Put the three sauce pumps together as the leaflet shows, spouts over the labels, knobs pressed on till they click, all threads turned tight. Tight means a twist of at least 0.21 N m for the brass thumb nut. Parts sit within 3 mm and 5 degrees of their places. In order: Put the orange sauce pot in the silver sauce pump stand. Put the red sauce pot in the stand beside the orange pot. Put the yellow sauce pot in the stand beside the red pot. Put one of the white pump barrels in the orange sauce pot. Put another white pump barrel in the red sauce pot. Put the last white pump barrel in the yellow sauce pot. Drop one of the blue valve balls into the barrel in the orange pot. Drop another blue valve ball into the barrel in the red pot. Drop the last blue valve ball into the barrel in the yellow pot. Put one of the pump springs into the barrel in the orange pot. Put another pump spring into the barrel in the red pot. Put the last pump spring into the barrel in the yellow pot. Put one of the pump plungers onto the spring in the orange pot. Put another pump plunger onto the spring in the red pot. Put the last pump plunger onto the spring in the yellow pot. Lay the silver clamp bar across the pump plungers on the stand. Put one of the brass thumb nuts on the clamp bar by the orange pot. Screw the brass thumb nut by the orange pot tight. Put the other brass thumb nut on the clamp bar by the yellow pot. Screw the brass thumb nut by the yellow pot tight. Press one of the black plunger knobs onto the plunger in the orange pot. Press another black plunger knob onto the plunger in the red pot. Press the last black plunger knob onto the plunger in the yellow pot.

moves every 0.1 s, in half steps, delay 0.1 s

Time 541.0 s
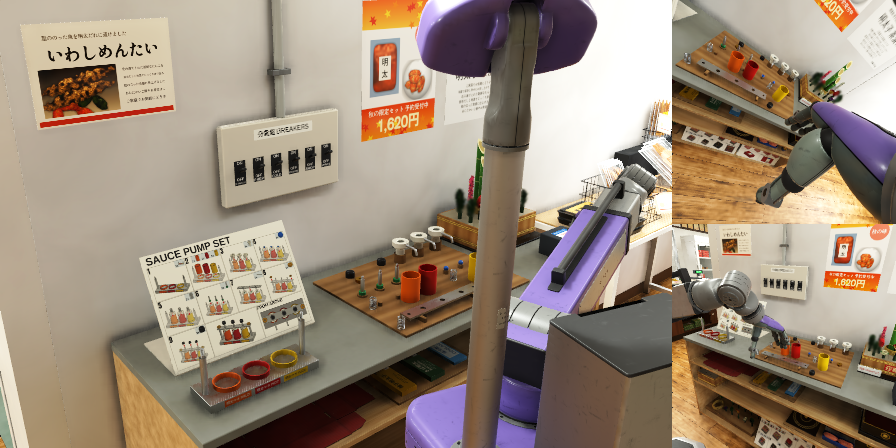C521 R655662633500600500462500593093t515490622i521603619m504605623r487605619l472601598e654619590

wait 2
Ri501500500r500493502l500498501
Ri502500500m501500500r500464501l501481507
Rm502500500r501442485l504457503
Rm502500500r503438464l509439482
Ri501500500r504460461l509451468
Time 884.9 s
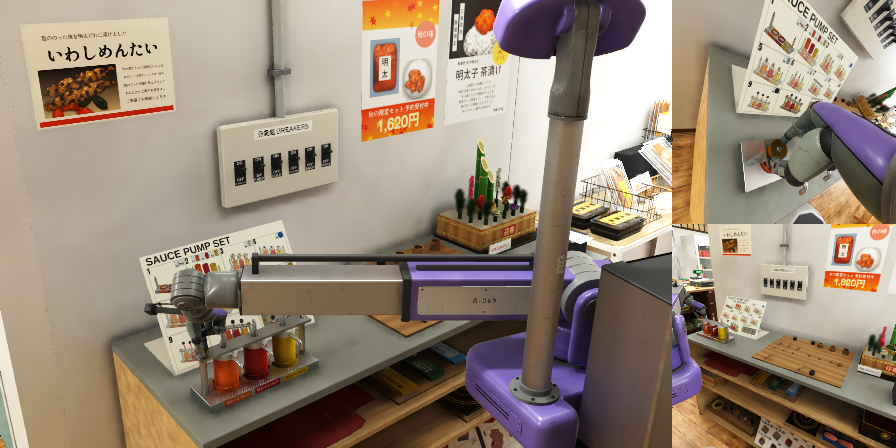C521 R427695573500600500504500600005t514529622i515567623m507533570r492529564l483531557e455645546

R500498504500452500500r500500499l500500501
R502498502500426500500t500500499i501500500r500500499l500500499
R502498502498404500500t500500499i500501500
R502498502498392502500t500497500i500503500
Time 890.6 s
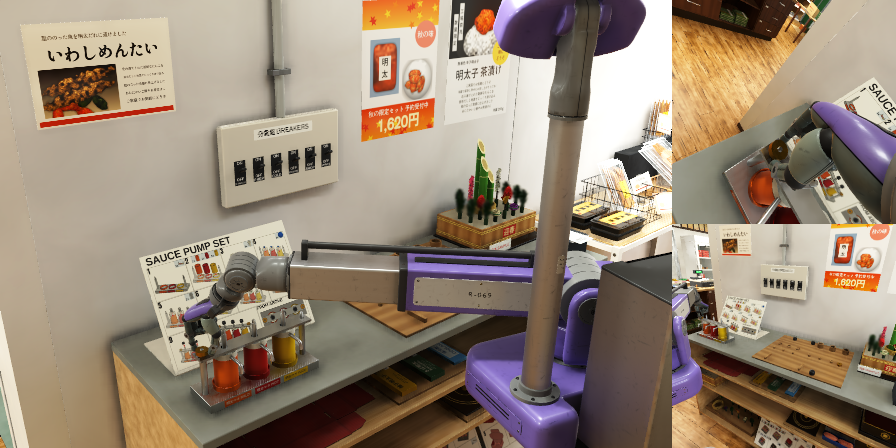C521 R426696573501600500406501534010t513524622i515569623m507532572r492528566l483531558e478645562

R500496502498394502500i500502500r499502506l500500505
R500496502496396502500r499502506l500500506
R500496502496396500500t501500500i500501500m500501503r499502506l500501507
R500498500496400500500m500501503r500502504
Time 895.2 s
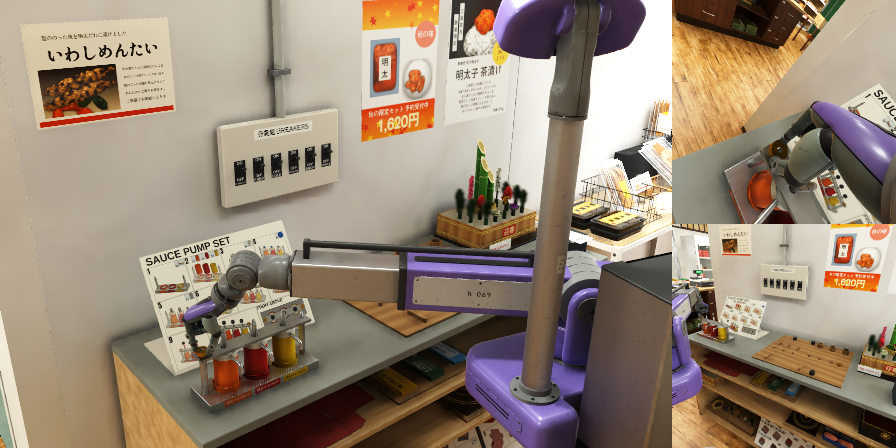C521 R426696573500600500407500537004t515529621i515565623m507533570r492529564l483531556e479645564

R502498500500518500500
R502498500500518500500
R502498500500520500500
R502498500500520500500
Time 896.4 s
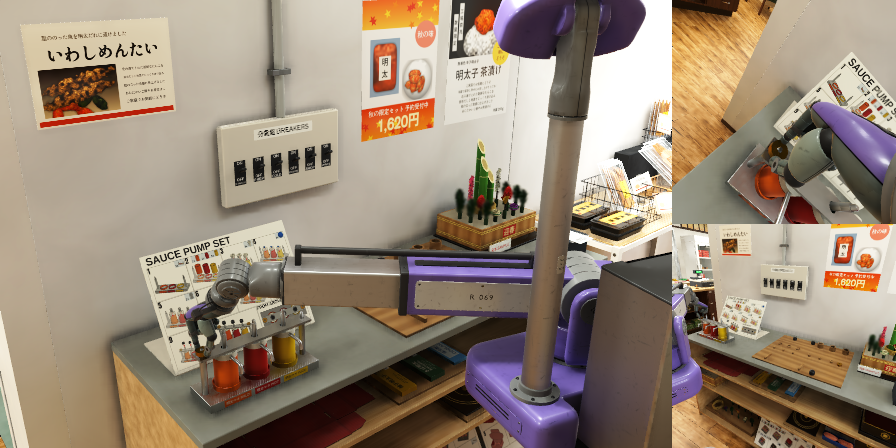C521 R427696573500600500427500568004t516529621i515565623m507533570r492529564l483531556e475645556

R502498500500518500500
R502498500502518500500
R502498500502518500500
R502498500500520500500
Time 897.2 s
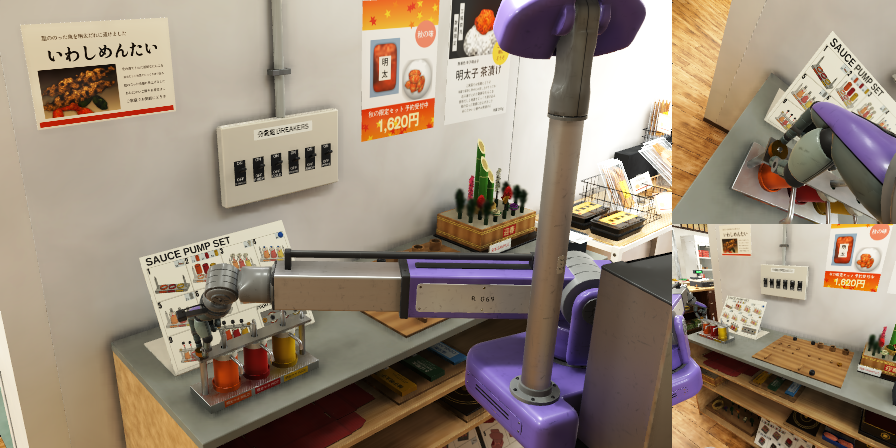C521 R427696573500600500448500585004t516529621i515565623m507533570r492529564l483531556e470646551

R502498500500508500500
hold
hold
R502498500500496500500t503529487i506469488
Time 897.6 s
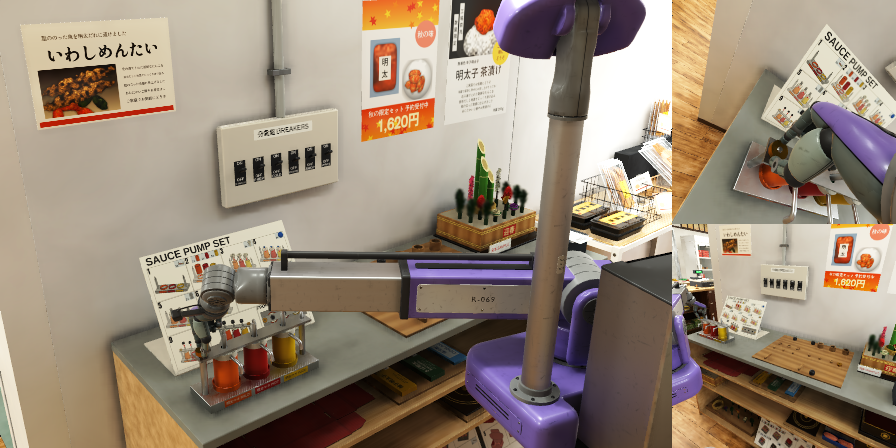C521 R427696573500600500454500589004t516529621i515565623m507533570r492529564l483531556e469646550

R502498500500488500500t501511497i502489498r500500499
R502498500500472500500t500499500i500501500r500500499
R502498500500454500500r499500500
R502498502500432500500t499499500r499500500
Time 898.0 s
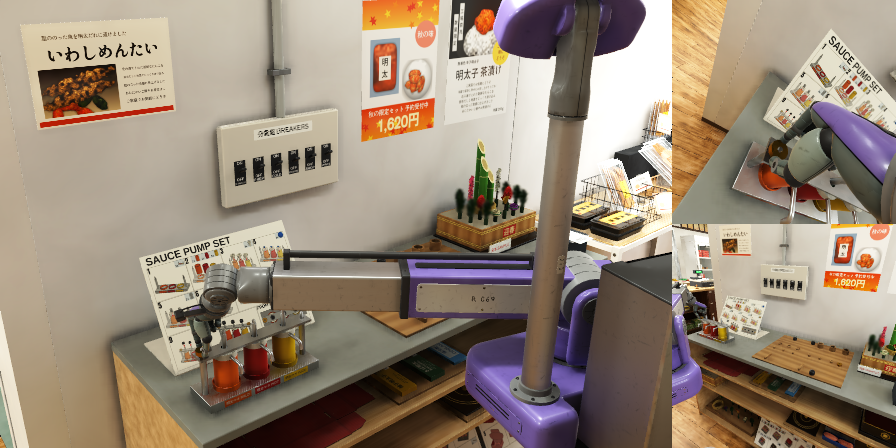C521 R427696573500600500446500584006t516528622i515567623m507533570r492529564l483531556e470646552

R502498502498412500500t499499500i501500500r500500499
R502496502498400500500t499497500i500502500r500500499
R500496500498396502500t499494500i500505500m500500504r500500503l500499504
R500496500498396502500t500496500i500505500m500500507r500501507l500500505
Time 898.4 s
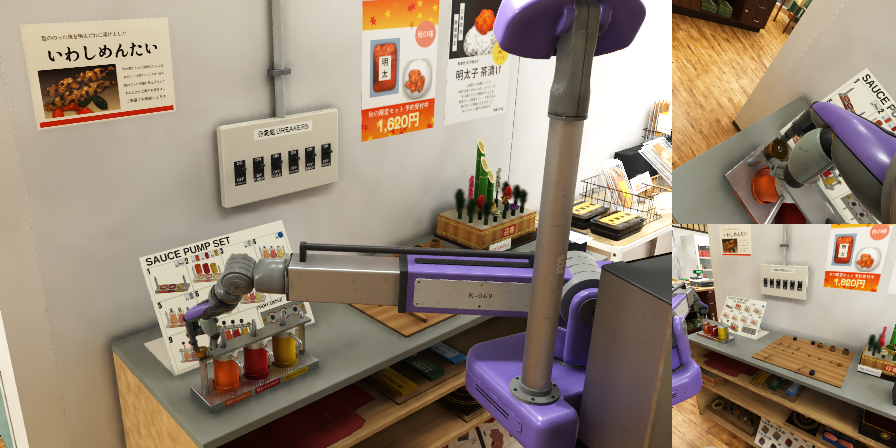C521 R427696573501600500415501552009t516526622i515569623m507533570r492528565l483531556e478645562

R502496502498398502500t500498500i500504500m499502511r500501505l500501509
R502496502498396502500i500501500m499502507r500501503l500501506
R500498502498402502500t500501500i500498500m500501505r500501503l500500506
R500498502498436502500m500501503r500501503l500500505
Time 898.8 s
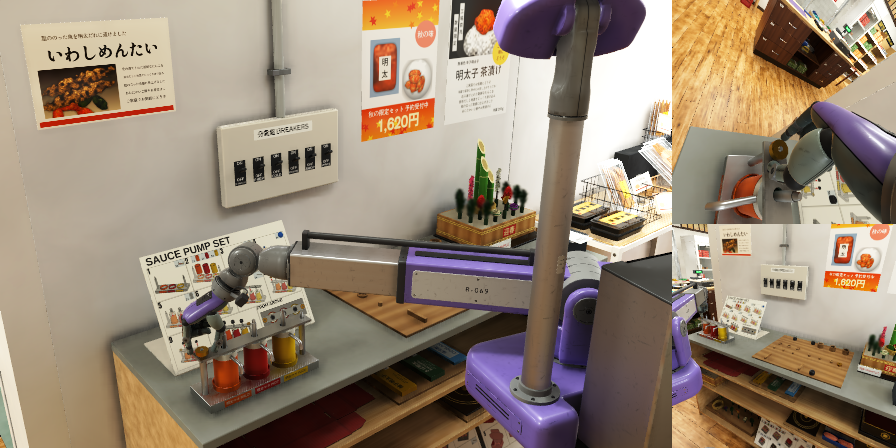C521 R427695573501600501401501485016t515522622i515574623m507533579r492529571l483531563e477645578

R500498500496472502500m500501503r500501503
Rm500501503r499501503
Rm500501503r499501503l500501502
Rm500501503l500501502
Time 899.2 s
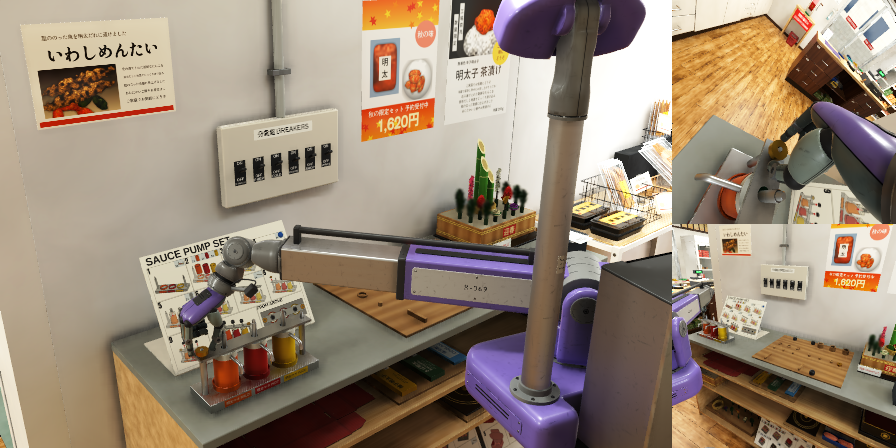C521 R426695573500600500414500450015t516523622i515572623m507535583r492531576l482531568e473646585

Rt499503500i499498500l500501502
Rt500504500i500496500l500501502
Rt500504500i500496500
Rt500504500i501495499
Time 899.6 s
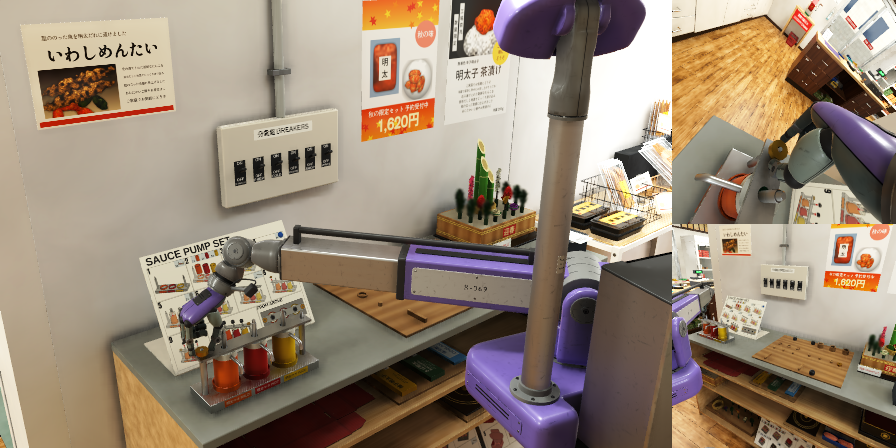C521 R426695573500600499414500450012t515526622i515569623m507536586r491532578l482532570e473646585

Rt500504500i501494499
Rt500501500i499500500
R504498500500502498500t501509497i501490498m500500499r500499498l501500499
Rt502520493i503478495m500498496r500499496l501499496
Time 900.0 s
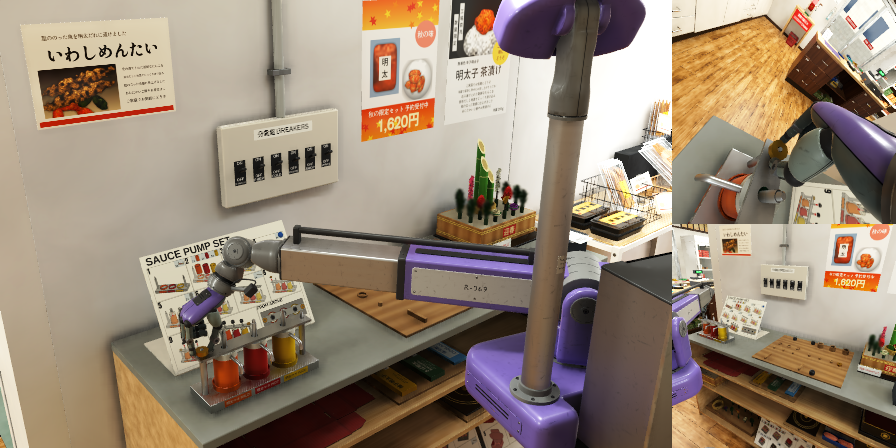C521 R426696573500600499414500450009t515527622i515568623m507536586r491532578l482532570e473646585

R502498500500506500500t503528488i505469490l502499496
R502496500500516502500t503526489m500498496r500499496l502499496
R502496500502528500500t503528488i504469489m500498496r500499496l502500496
R504496498502542500500t504527488m500499496r500499496l501500496
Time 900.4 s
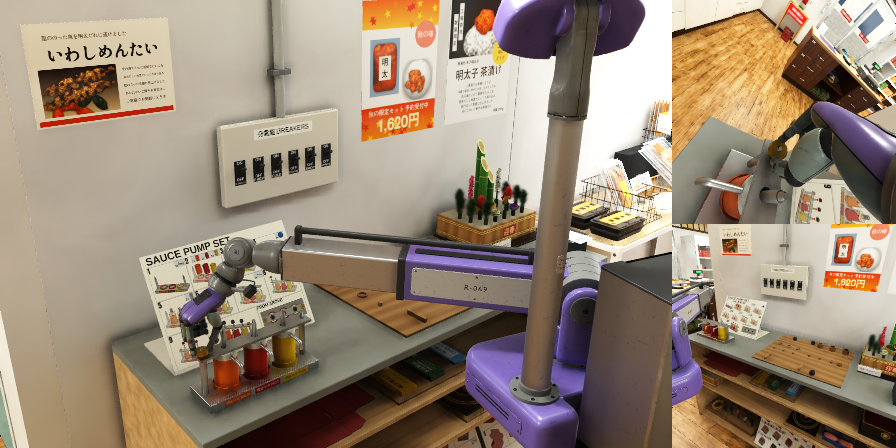C521 R426696573500600499411500454005t515529621i519566623m507534582r491531575l483531566e474646584

R504498498500552500500m500499496r500499496l501499496
R504498500500556500500t507528488m500499496r500499496l501499496
R504496500500554500500t508528488m500499496r500499496l501500496
R504496500502554500500m500499496r500499496
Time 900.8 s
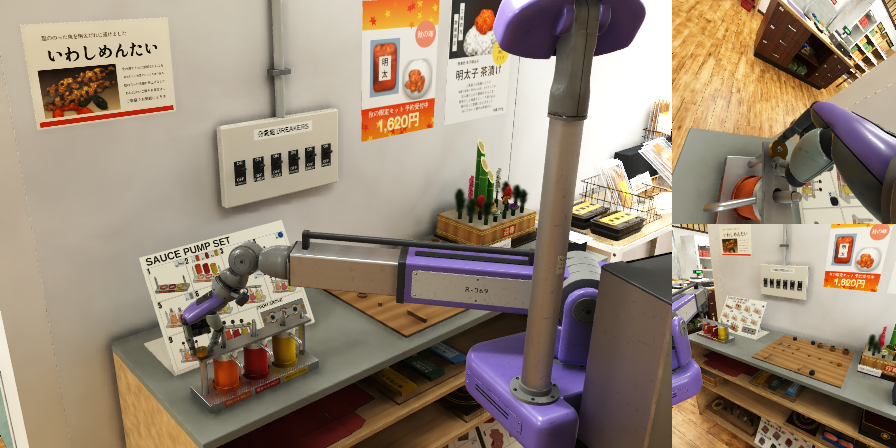C521 R426696573500600499401500489004t513530621i519566623m507532577r491529570l484530560e478645577

R504498500502554500500t508528488m500499496r500499496
R504498500502556500500m500500497r500500496l500500499
R504496498502556500500
R502496498500556500500m500501498r500500497
